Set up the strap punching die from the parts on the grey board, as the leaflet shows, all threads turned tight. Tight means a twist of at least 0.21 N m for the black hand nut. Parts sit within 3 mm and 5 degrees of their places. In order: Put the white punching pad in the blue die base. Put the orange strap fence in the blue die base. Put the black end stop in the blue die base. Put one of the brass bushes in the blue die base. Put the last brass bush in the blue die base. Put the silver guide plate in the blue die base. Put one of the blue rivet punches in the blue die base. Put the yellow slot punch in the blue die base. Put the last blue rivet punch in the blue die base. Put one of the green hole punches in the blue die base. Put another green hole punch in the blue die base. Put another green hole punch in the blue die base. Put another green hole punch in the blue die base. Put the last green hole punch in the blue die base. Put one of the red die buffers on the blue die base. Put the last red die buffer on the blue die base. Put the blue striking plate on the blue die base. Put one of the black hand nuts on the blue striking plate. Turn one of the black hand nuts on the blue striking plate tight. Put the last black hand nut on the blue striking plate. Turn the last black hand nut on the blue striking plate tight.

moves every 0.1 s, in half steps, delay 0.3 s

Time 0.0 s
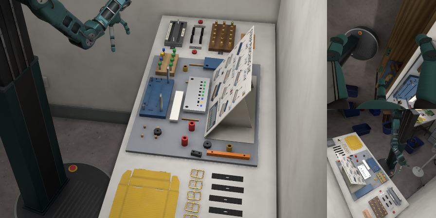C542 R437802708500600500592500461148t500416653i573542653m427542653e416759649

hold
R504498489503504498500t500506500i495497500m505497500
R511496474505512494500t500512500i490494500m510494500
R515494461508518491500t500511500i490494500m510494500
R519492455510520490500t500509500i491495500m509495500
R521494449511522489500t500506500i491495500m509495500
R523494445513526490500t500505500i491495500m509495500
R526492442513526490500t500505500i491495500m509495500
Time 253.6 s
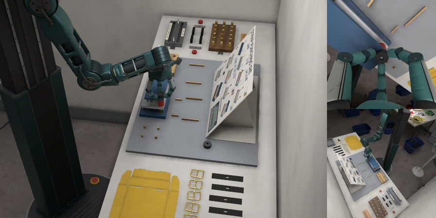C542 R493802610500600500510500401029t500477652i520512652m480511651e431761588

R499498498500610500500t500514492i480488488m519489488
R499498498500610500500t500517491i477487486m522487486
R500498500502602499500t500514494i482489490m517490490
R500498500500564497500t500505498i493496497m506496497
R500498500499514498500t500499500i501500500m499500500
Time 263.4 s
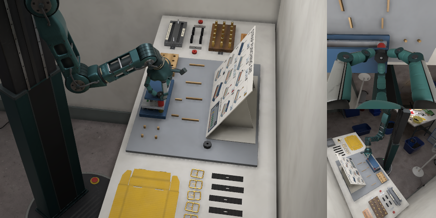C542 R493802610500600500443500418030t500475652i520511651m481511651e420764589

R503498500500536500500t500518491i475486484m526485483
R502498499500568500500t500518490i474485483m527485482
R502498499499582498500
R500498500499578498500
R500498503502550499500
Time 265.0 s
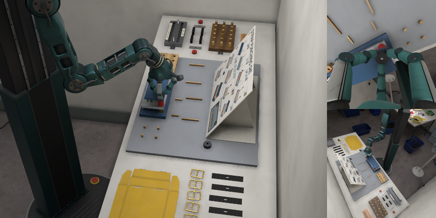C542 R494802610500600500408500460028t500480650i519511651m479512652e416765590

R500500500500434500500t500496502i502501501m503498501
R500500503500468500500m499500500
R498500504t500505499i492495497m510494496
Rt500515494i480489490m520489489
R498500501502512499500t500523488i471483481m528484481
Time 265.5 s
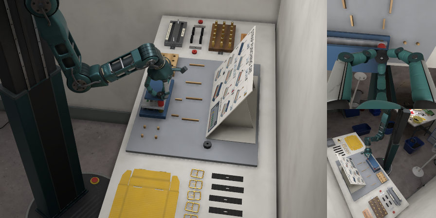C542 R493802611500600499447500415030t500478651i520512651m479512652e421764589

R500498503502534499500t500519490
R500498503500552500500t500518490i473484482
R501498502500556500500m526485483
R500496500500556500500m524487485
R499498498500558500500
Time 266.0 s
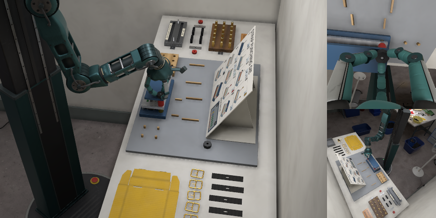C542 R493803611500600500441500419024t500481650i519511651m482510651e419764589

R500498497502546499500
hold
hold
R499498498500504500500m522488486
hold
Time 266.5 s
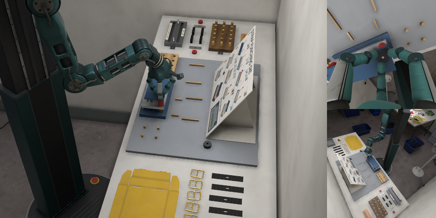C542 R493803611500600500410500456023t500482650i520512651m484509650e415765589

hold
Rt500509496i485491493m512494494
Rt500499500i499500500m501500500
Ri501500500m499500500
R499498498t500499500i501500500m499501500
Rt500499499i501501499m499501499
hold
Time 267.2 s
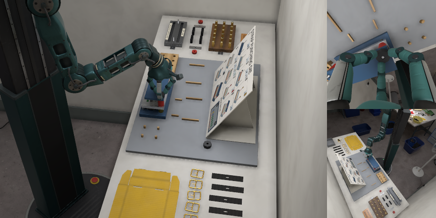C542 R493802611500600500409500458026t500480650i521512652m483510650e415765589

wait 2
R499498498i499500500
R499496496
R500496493498500501500
hold
Rt500501500
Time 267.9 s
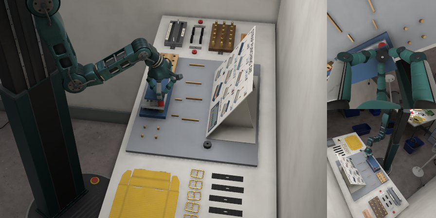C542 R493802611500600500409500459030t500478650i523513651m482511650e415765589

hold
Rm501500500
R500486497t500502500
R504460495
R517456482502502499500t500500501i500500501m499501501
R532478460500506500500t500496501i501501501m496502502
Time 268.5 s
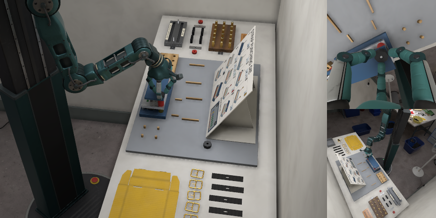C542 R493801610500600499409500459030t500477650i522513651m481511650e416765589

R548502441500510500500t500495502m496503502
R558520431500510500500t500495501
R562530427500510500500t500497501i501501501m497502501
R563532424500512500500
R563530424500512500500
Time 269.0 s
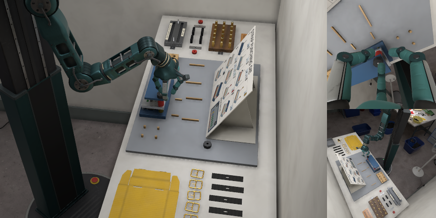C542 R501796600500600500407500464034t500475652i523513652m478512652e423764589

R563530424499510498500
R563532424499510498500
R561532425499512498500
R561530425499512498500
R562530427500510497500
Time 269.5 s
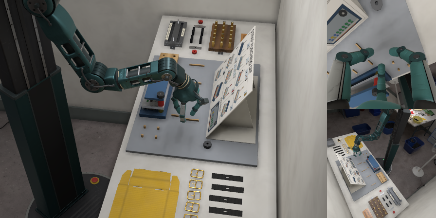C542 R518805579499600500404499473038t500473652i524514653m476514652e436759583

R553526437500508497500
R539520452499508498500
R524512472
R510504490
R502500499
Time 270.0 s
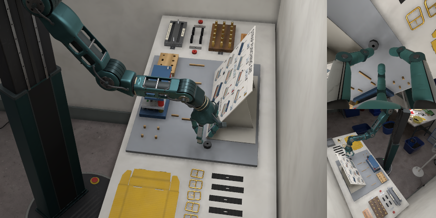C542 R534813560500600501401500483038t500473652i524514653m476514652e452750574

hold
hold
R504516515
R506534528
R508544534
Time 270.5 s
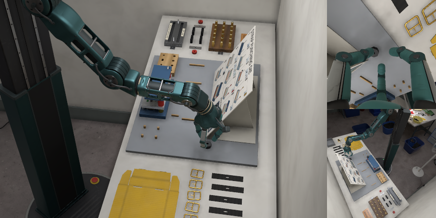C542 R536814558500600500401500484038t500473652i524514653m476514652e455746572

R507548535
R505544524
R503534508
R500518500
R499506498
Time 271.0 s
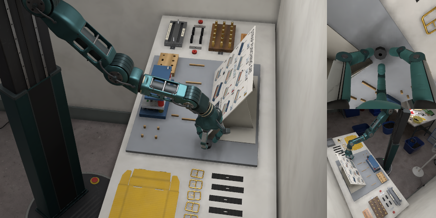C542 R537824565500600500401500484038t500473652i524514653m476514652e459744575

hold
Rt500502500i497498500m502499500
R500500500500502500500t500505500i495497500m504498500
hold
Rt500505500i496498500m504498500
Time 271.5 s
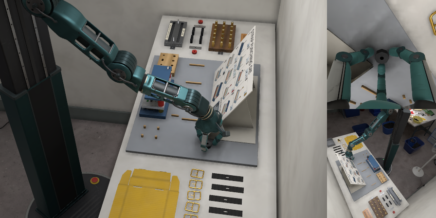C542 R538827566500600500401500484038t500473652i524514653m476514652e462742575

Rt500502499i497498498m502499499
Rt500506498i491495496m508496497
Rt500510496i486492493m513493494
Rt500511495i485491493m514492493
hold
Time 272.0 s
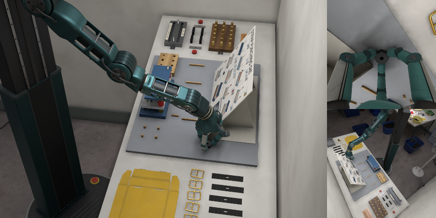C542 R538827566500600500401500485028t500478652i519511652m480512652e461742575

hold
R502472499
R502440499
R497416500
R495404504500498500500
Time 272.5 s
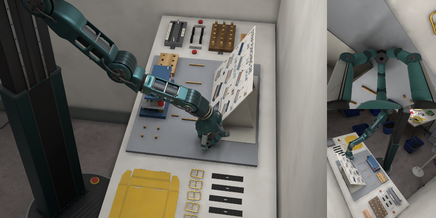C542 R538827566500600500401500485025t500480651i518510652m481511651e461742575

R499406521500486500500
R498416544500472500500
R498444570500458503500
R499470587500446503500
R499482594500442500500
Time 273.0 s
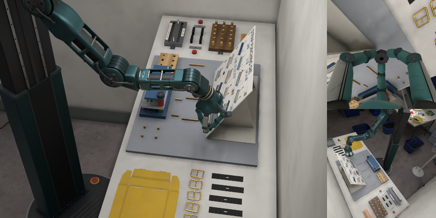C542 R537803569501600500403501478025t500480651i518510652m481511651e455748577

R496484594500442500500
R492484592501442502500
R488486590501440502500
R481490590500440500500
R475490589502442499500
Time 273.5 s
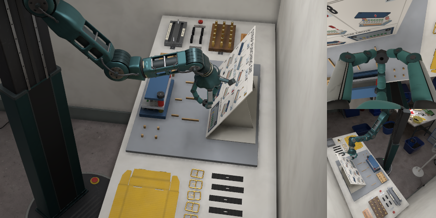C542 R537795593501600499426500433025t500480651i518510652m481511651e457747583

R469492587501442502500
R462492585501442502500
R453494584501442502500
R445496583501442502500
R440500579500442500500
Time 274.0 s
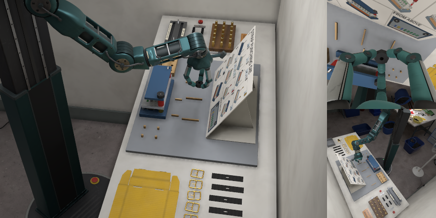C542 R530793617501600499474499403025t500480651i518510652m481511651e460744592

R435500580500442500500
R434500578501444502500
R434500575500444503500
R438502570498448501500
R448506560500456500500
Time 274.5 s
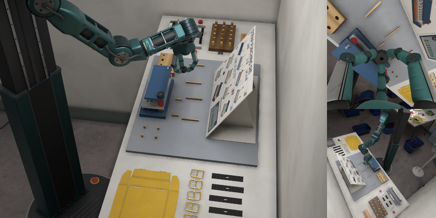C542 R514792640501600500529499404025t500480651i518510652m481511651e457745602

R465520540501470502500
R482530519501484502500
R494522505
R498508501
R500500500500500500500
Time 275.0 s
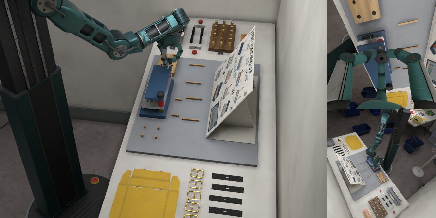C542 R501795655501600500564499423025t500480651i518510652m481511651e453745612

hold
R500500500
R500508500501500502500
R500518500503500500500
R500520500503500500500
R500516500
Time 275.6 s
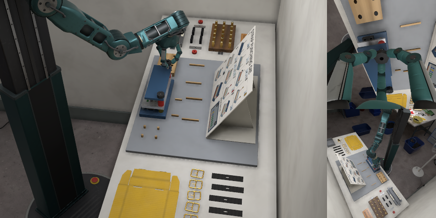C542 R500797656501600500565499424025t500480651i518510652m481511651e453745612

R501508502
R500504500497506500500
R500500500497542500500
R500500500499580498500
R500500500500596500500
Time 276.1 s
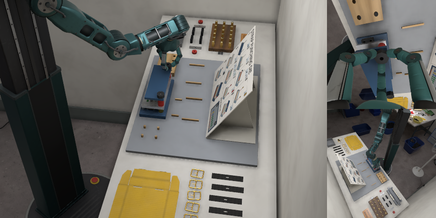C542 R500802656500600501565501424025t500480651i518511652m481511651e453745612

R500500500500598500500
R500500500500598500500
R500500500502598499500
R500500500502600499500
R500498500500592500500
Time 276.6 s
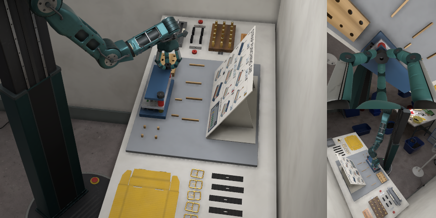C542 R500802656500600499503499400025t500479651i518510652m481511651e443753608

R500498500500556500500
R500498500499520498500
hold
R500498500500500500500
Rt500507497i490493495m510494495
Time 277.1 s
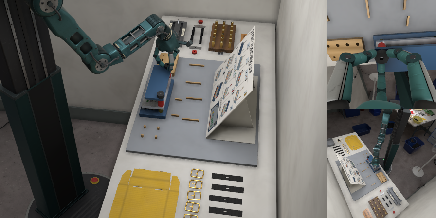C542 R500802656500600500430500428025t500480651i518510652m481511651e434757607

Rt500503499i496498499m503498499
Rt500499500i501500500m499500500
Rt500499500m499501500
Rt500498500i501501500m499501500
Rt500498500i502501500m498501500
Rt500497500i503502500m498501500
hold
Rt500498500i503502500
Rt500498500m499501500
R499502498500494500500t500497500i502501499m497501500
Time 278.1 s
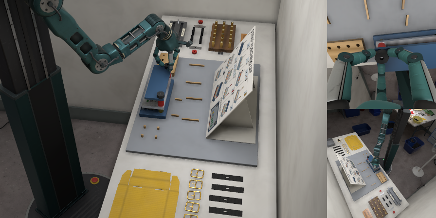C542 R500801656500600500429500430032t500476652i521512653m478513652e434757608

R499502498500458500500t500497501i502501500
R499500498500420500500
R500498500500402500500
R503500500500398500500
R503500500501400502500
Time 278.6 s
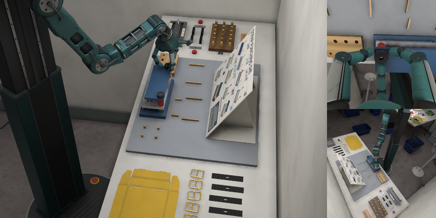C542 R500802656500600499446500416040t500472652i525514652m475514652e435757607

R501500502501400502500
R501500502500398500500
R500498500500406500500
R502498499501442502500
R505498496
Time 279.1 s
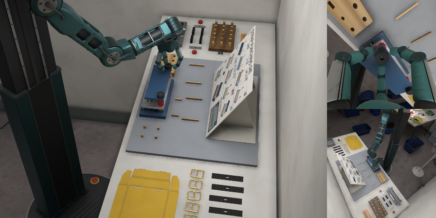C542 R500802656500600500538500407041t500471653i525515653m475514652e447750609

R510498490500498500500
R515500486
R521500494
R525500503t500501499
R529500505
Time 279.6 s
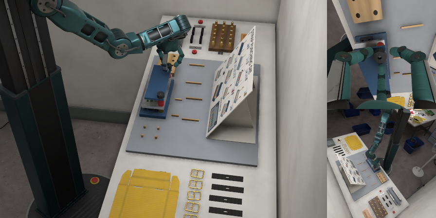C542 R501801655499600500568501427042t500471653i525515653m475514652e454744612

R529500498t500505498
R524500489
R518500481t500506498
R511500474t500507498
R502500470
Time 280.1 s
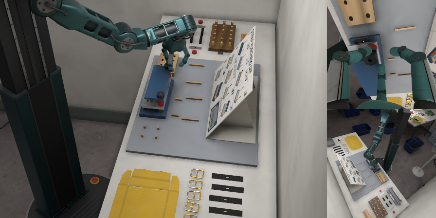C542 R508801655499600500568501427044t500467653i525515653m475514652e460738613

R490500470t500507499
R478502469t500503499
R471502475t500499501
R468502484t500495502
R469502496t500493503
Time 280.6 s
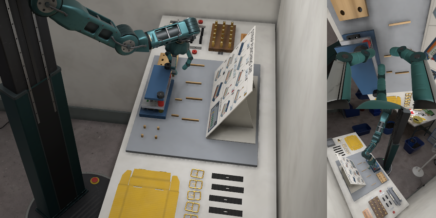C542 R510801649500600501567501426037t500477651i525515653m475514652e461739611

R474502505t500492502
R477504513t500491502
R482502519t500490503
R489502526t500489503
R498502530t500491502
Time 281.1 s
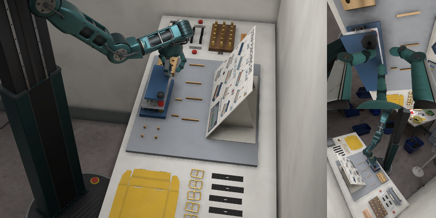C542 R503801646500600500568501426037t500477651i525515653m475514652e454746608

R509500531
R516500528
R520500520t500503500
R524500512t500505499
R525498506t500506499
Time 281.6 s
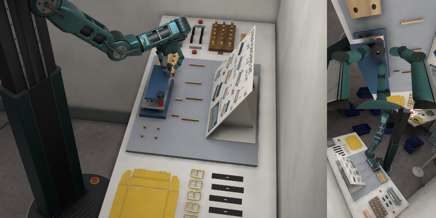C542 R501802653499600500568500427045t500465653i525515653m475514652e454745610

R523498497t500506499
R521500489
R518502481t500506498
R509502476t500505498
R501500472t500505498
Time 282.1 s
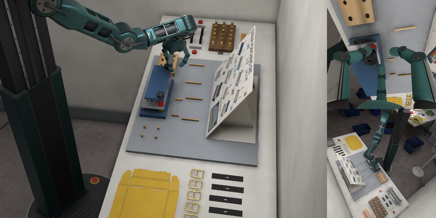C542 R508801655500600500568501426043t500468653i525515653m475514652e460738614

R490500470
R480500470
R471502475t500499501
R467502483t500496502
R467502493t500494503
